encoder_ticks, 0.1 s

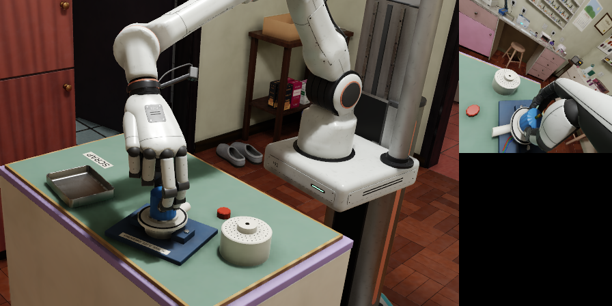R joints 1 27 87 21 74 -114, 664 125 103, -1 0 -100, 27 96 0, 43, tips 23 34 176, 34 98 178, 9 99 178, -14 61 79, -31 60 73. Torso joints 460. Base. Camera 1233 981 671, -59 -69 -42, -78 62 8
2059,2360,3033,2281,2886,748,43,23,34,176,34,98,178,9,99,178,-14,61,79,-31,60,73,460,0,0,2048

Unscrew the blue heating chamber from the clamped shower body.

2059,2362,3024,2277,2892,750,30,22,35,176,34,97,178,9,98,178,-14,61,79,-31,60,73,461,0,0,2048
